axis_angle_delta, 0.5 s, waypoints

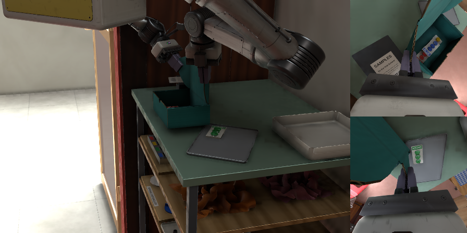R 338 -184 177, 18 -1 -98, 21 -98 5, 2. L 526 10 140, -16 -78 -61, -98 17 4, 2. Base. Camera -815 -748 563, 80 46 -37, 50 -86 1

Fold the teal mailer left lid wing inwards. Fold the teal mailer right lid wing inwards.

right position: -0.4 4.6 -0.7; rotation: -0.06 -0.13 -0.99 30.4; gripper: 0.0
left position: -2.9 1.9 0.0; rotation: -0.01 0.00 1.00 28.2; gripper: 0.0
base: 0.0 0.0 0.0
